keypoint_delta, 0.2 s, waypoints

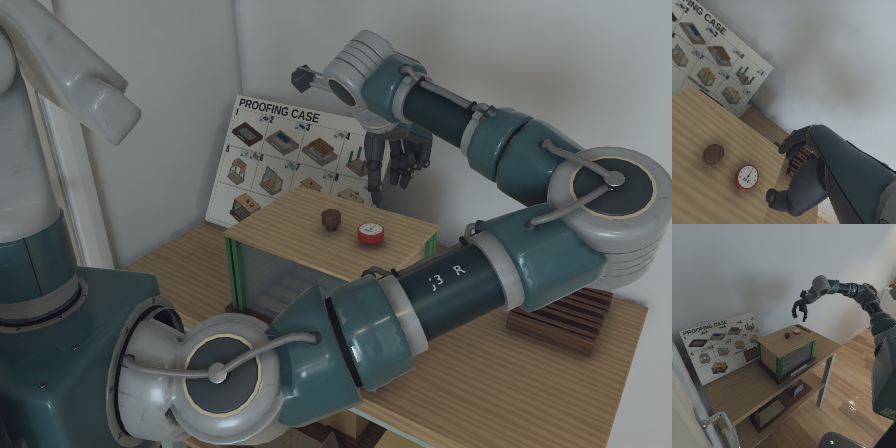R 73 373 779, 0 100 0, 54 0 84, 51, tips 16 14 124, 24 80 126, 7 80 126, -10 40 66, -21 39 60. Base. Camera 662, -1 49 87, 100 1 0

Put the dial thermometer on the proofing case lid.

R553474488497499496503499504t500500500i500500500l500500500 B500500500
